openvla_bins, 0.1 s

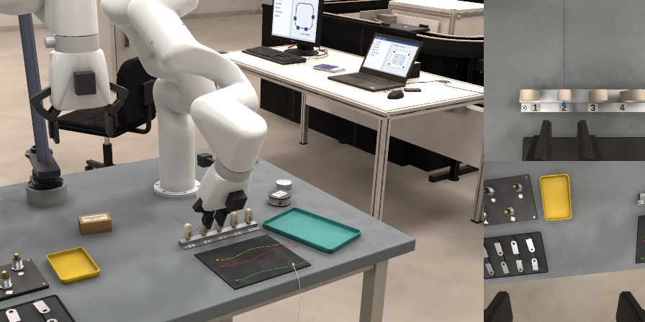R -286 -52 1187, -2 94 34, 90 -13 41, 89. L -59 119 1424, -27 69 67, 84 -17 51, 23. Camera 678, 2 -94 -34

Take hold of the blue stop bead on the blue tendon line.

128 128 128 128 128 128 255 127 131 131 128 128 128 47
